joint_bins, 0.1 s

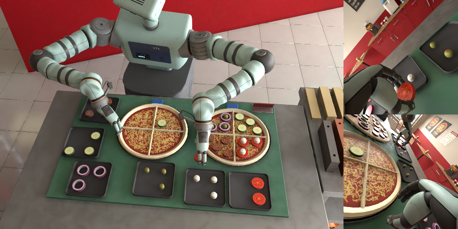R joints 96 58 -64 111 99 -70 43, 540 -41 78, 0 0 -100, 59 81 0, 40, tips 12 13 105, 18 65 105, 3 66 106. L joints 113 87 -94 112 88 -76 97, 598 315 79, 0 0 -100, -95 -30 0, 38, tips 13 -13 104, 18 -64 105, 4 -64 105. Torso joints 114. Base. Camera 1321 387 1140, -64 -16 -75, -23 97 -1

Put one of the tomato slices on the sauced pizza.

124 133 132 119 139 128 106 127 128 128 128 128 128 128 128 128 128 128 125 131 133 127 131 123 73 128 128 128 128 128 128 128 128 128 128 128 128 128
